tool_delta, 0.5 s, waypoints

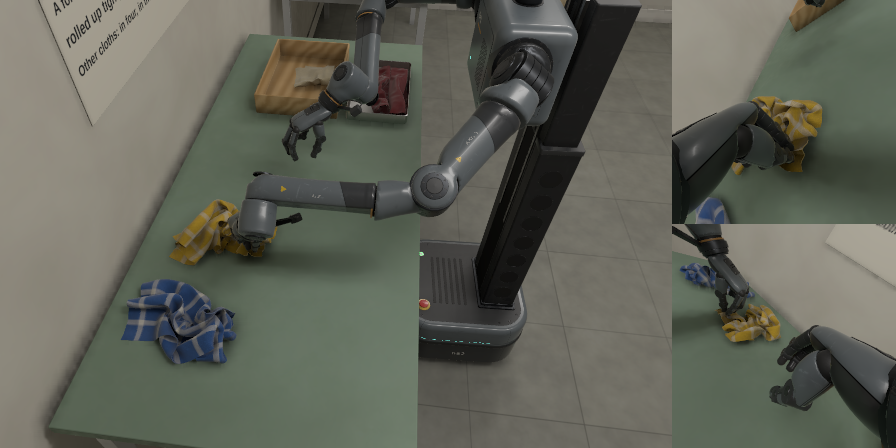R -78 837 1031, -10 98 -17, -96 -14 -26, 34, tips 17 22 123, 26 72 125, 6 72 125, -13 40 67. L -195 922 788, -2 100 1, 50 2 -86, 0, tips 17 -40 125, 24 -52 125, 6 -50 126, -13 -41 59. Base. Camera 963, 1 73 68, 100 -1 0

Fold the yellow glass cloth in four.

R500501501500500500501t500499500i500500500m500500500r500500500 L500500480500500500500t503472488i499513495m500514492r500499498 B500500500
